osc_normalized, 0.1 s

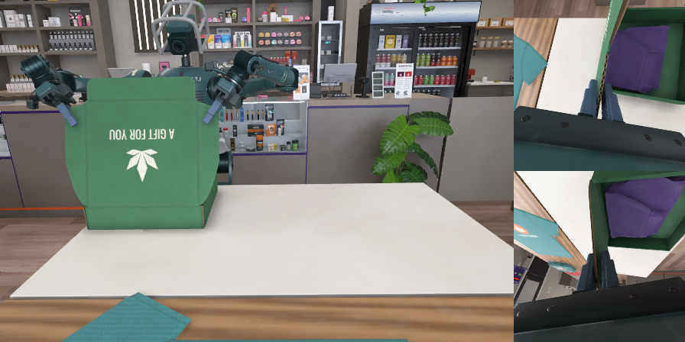R 610 -207 319, 25 58 -77, -95 -3 -33, 9. L 596 193 320, 29 -56 -78, -94 -2 -33, 9. Base. Camera 1586 386 472, -95 -5 -30, -4 100 -2

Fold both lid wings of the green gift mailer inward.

[0.000, 0.000, 0.000, 0.000, 0.000, 0.000, 0.83, 0.000, 0.000, 0.000, 0.000, 0.000, 0.000, 0.83, 0.000, 0.000, 0.000]
